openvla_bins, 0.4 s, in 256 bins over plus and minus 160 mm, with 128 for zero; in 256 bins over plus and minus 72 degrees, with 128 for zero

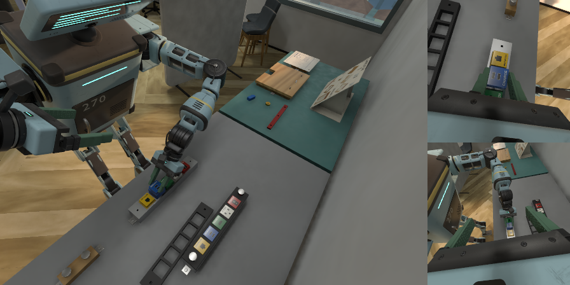R -269 -37 455, 40 -11 91, 84 44 -32, 110. L -214 160 801, -47 87 18, -80 -50 33, 38. Base. Camera 805, 10 -67 -74

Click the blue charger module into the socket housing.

128 128 128 128 128 128 255 128 130 130 128 128 128 67 128 128 128
